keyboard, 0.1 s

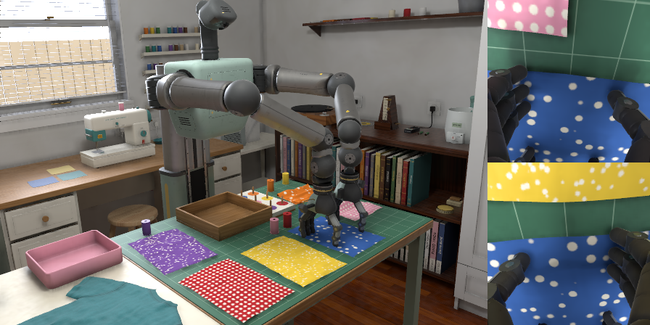R 223 607 1279, -1 100 1, -67 -2 74, 89, tips 0 -54 145, 23 52 147, 0 53 147, -23 53 146. L 326 605 1372, -1 100 0, 68 1 -74, 89, tips 0 54 145, 23 -53 147, 0 -53 147, -23 -52 147. Base. Camera 624, -1 27 96, 100 4 0

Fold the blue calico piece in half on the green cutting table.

-
